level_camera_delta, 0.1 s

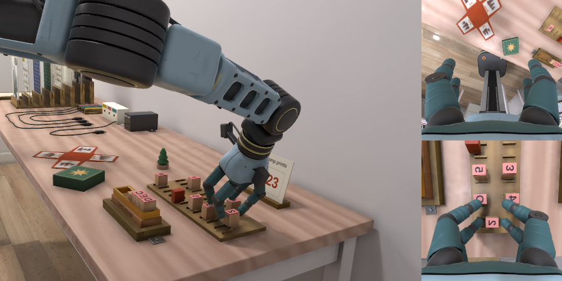R 50 299 735, -24 90 36, 84 0 54, 32, tips 19 -24 131, 19 24 131, -19 24 131, -19 -24 131. L -359 20 1000, 0 100 0, 85 0 -53, 112, tips 19 66 131, 19 -66 131, -19 -66 131, -19 66 131. Camera 348, 1 24 97, 100 -6 0

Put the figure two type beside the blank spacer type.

R501504500500500500491t500505500i500496500m500496500r500504500 L500500500500500500500
